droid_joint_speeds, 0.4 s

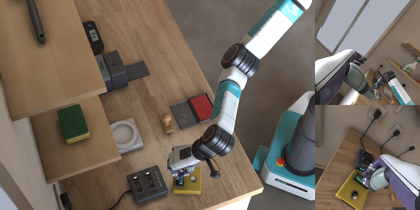R joints 47 25 -27 63 1 -89 73, 644 -382 63, 1 0 -100, 41 -91 0, 0, tips 16 43 120, 23 57 122, 6 54 122, -9 31 77, -18 32 69. L joints 21 25 -12 114 -105 49 -131, 516 44 300, -1 -99 -16, -100 3 -9, 93, tips 15 10 122, 21 -103 119, 4 -105 123, -13 -106 119, -28 -102 98. Torso joints 536. Camera 1232 -144 1435, -49 -25 -84, -42 91 -3

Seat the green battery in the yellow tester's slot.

[-0.01, 0.00, 0.00, -0.01, 0.00, 0.01, 0.01, 0.97, 0.000, 0.000, 0.000, 0.002, -0.006, -0.001, 0.000, 0.000, 0.000, 0.000, 0.000, 0.000, 0.000, 0.000, 0.000, 0.00, 0.00, 0.00, 0.00, 0.00, 0.00, 0.00, 0.00, 0.000, 0.000, 0.000, 0.000, 0.000, 0.000, 0.000, 0.000, 0.000, 0.000, 0.000, 0.000, 0.000, 0.000, 0.000, 0.000]
